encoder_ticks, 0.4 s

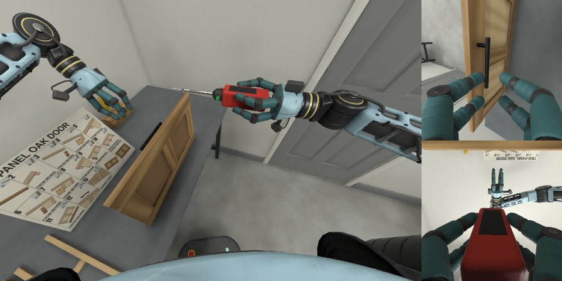R joints 90 89 -89 132 -1 27 2, 421 -113 458, 33 94 0, -94 33 1, 35, tips 19 -25 131, 19 26 130, -19 24 131, -19 -26 130. L joints 98 50 -83 72 -58 101 99, 513 240 370, -17 -47 -86, 30 81 -50, 19, tips 19 17 131, 19 -17 131, -19 -18 131, -19 18 131. Torso joints 769. Base. Camera 129 -9 663, 62 -6 -78, -10 -99 0
3072,3055,1030,3550,2037,2359,2066,35,19,-25,131,19,26,130,-19,24,131,-19,-26,130,3163,2619,1101,2863,1385,3198,3170,19,19,17,131,19,-17,131,-19,-18,131,-19,18,131,769,0,0,2048

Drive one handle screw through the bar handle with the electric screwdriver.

3073,3056,1031,3551,2037,2359,2066,20,19,0,122,18,-17,104,-20,-14,112,-20,18,103,3163,2620,1102,2865,1385,3197,3170,19,19,17,131,19,-18,131,-19,-18,131,-19,18,131,769,-2,1,2018
